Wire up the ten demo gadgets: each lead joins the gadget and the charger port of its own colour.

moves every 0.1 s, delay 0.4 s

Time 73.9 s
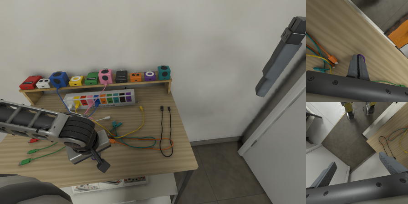C542 R554531277500600500409500542110e606488229 L449620302487597521416500446002e389541288 E525542

R475524529504490498460
R469529535506487498460
R466531538508484498460e475506535
R466531539509483498486e474507533
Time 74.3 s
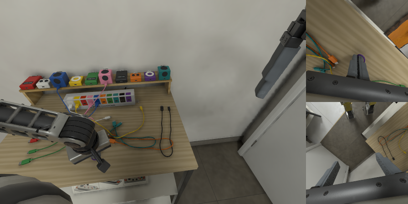C542 R550534281500600502407500538070e604489233 L449620302487597521416500446002e389541288 E525542

R466531540509482499500e475512532
R465530540509480500500e476516531
R465531540510479500500e477518528
R465531540511479501500
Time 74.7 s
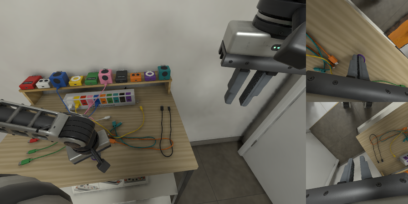C542 R536547297503599512401500517015e594491248 L449620302487597520416500446002e389541288 E525542

R464530539511480502500
R464530539510480503500
R464530539509480503500
R464530539509480503500
